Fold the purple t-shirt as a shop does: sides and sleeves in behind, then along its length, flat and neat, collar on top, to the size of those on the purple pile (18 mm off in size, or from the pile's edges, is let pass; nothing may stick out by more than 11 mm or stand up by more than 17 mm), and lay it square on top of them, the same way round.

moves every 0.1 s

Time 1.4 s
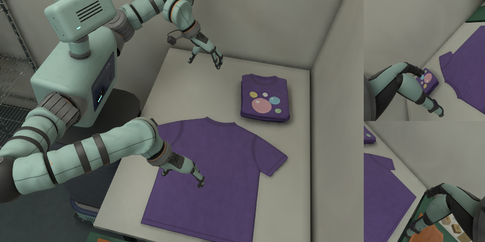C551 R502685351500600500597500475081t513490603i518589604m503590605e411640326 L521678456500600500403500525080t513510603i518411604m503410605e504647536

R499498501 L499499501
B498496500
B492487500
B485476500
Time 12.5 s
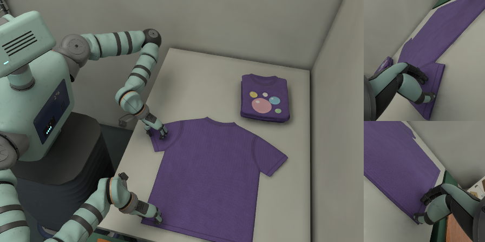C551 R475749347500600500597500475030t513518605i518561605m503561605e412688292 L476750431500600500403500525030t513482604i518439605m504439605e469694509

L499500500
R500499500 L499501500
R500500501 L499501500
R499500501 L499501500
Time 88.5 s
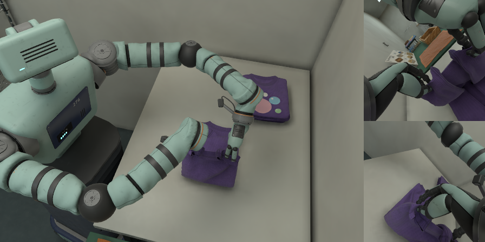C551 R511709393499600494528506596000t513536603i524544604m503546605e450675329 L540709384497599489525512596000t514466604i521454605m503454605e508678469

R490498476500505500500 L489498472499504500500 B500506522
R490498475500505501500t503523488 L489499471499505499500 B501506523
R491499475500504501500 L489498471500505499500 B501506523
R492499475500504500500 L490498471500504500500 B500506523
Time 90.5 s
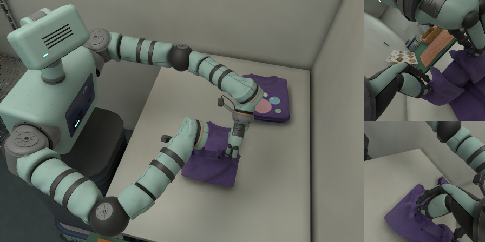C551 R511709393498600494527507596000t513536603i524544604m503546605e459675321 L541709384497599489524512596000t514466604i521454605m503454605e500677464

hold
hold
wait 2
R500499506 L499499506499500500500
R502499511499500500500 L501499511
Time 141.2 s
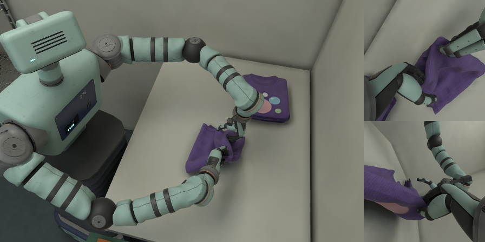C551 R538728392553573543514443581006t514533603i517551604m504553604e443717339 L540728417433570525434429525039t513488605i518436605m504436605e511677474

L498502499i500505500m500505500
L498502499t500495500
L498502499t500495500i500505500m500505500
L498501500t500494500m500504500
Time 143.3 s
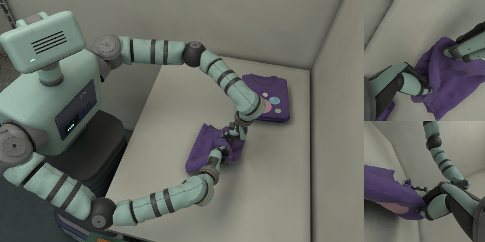C551 R538728392553573543514443581006t514533603i517551604m504553604e443717339 L542732416433570525434429525000t513470606i519457606m503458607e511680472

hold
Lt500483494
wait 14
R498500499 L500499499
R499501497 L502500498500500499500
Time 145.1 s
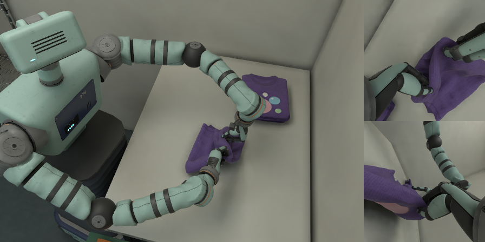C551 R538729391553573543514443581006t514533603i517551604m504553604e442717339 L542732416433570525434429525000t513470606i519458606m504458607e511680471

R499502496 L503500497
R499502496 L504501496499501498500
R499503496 L505501495
R499504496 L505502496500500498500
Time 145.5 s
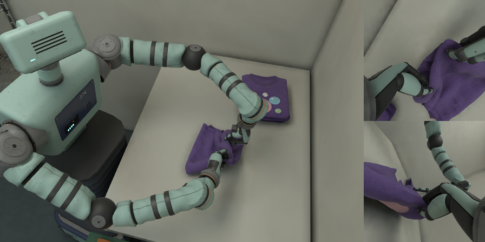C551 R538731390553573543514443581006t514533603i517551604m504553604e442718339 L545733414435572524433431526000t513470606i519458606m504458607e511681468

R499504496 L505502496500500498500
R499505495 L505503495499501498500
R499506495 L505503494499501498500
R499506495 L505503494499500497500
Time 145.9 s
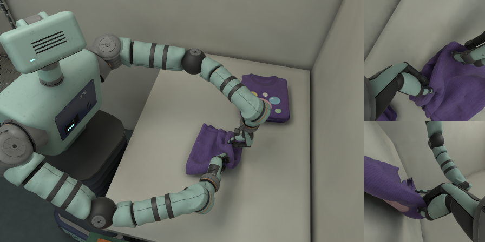C551 R538734388553573543514443581006t514533603i517551604m504553604e442718340 L548735412437574525432432527000t513470606i519458606m504458607e511682465

R499507494 L505503495498500497500
R499507494 L505504495497500497500
R499507495 L504505495497500497500
R499507495 L503505495497500497500
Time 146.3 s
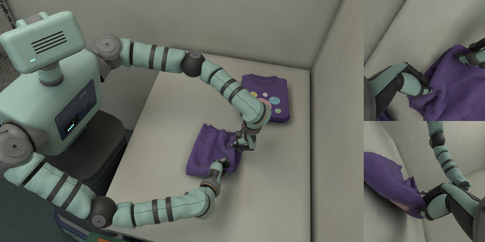C551 R539738385553573543514443581006t514533603i517551604m504553604e442719340 L551738409440577521429437530000t513470606i519458606m504459607e511684463

R499507495 L503505495497500498500
R498507496 L503505495497500498500
R498507496 L502505496497500497500
R498506497 L501505497497500497500
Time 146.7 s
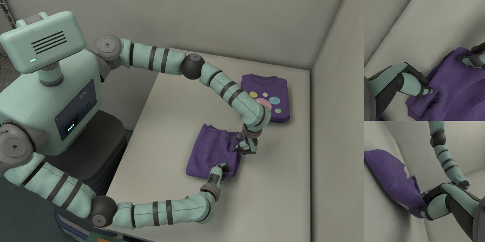C551 R539742383553573543514442581006t514533603i517551604m504553604e442720341 L553742407443580518426440532000t513470606i519458606m504459607e510686462

R498505498 L501504497497500497500
R498505498 L501504497497500498500
R498504498 L501503498498499498500
R498504498 L500503498498499498500
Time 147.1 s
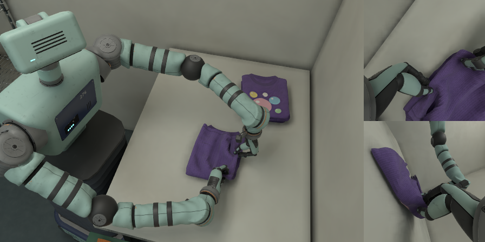C551 R539745383553573543514443581006t514533603i517551604m504553604e442720342 L554744406445583515424444534000t513470606i519458606m504459607e510688462

R498503498 L499502499498500498500
R498502499 L499501499
L499500500499500499500
hold
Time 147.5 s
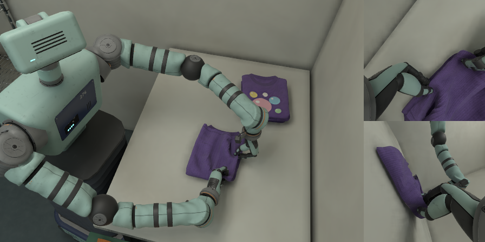C551 R539746382553573543514443581006t514533603i517551604m504553604e442720343 L555745405447584513424446535000t513470606i519458606m504459606e510689463

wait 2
Lt500484495i497508497m500505497
L498497501t500488497i498504498m499502498
Lt500497499i499496500m499495499
L498497501t500496499i500498500m500497499
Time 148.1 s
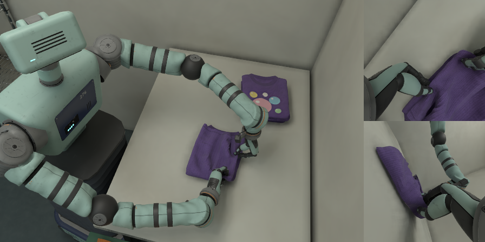C551 R539746382553573543514443581006t514533603i517551604m504553604e442720343 L554745406447584513424446535000t513470606i518458605m503457606e510689464

L497497501t500501498i500490500m500492499
L496497501t500496498i500494499m500498499
L496498502t500502498i500490497m500494500
L496497502500500499500t500502499i500497499m500498500
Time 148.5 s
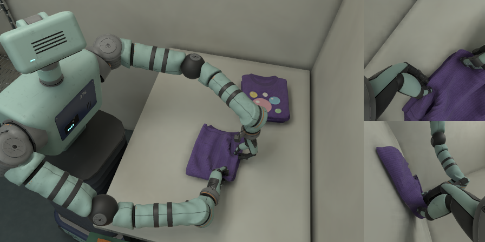C551 R539746382553573543514443581006t514533603i517551604m504553604e442720343 L554745406447584513423446535004t513468604i518451604m503451605e510688465

Lt500508501i500494501m500493501
L497497500500500499500t500506501i500497501m500496500
L498497500499500498500t500507501i500495501m500494500
L500496500499500496500t500503500i500498500m500498500
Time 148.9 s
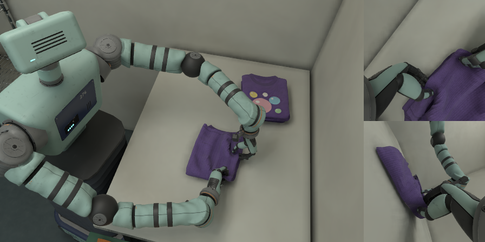C551 R539746382553573543514443581006t514533603i517551604m504553604e442720343 L553744406449585512422448535018t512476605i518445605m503445605e511688467

L502495500499499495500t500505500i500496500m500496500
L504495500499499495500t500502500i500498500m500499500
L503494500499500494500t500505500i500496500m500496500
L501493501498500494500t500502500i500498500m500498500
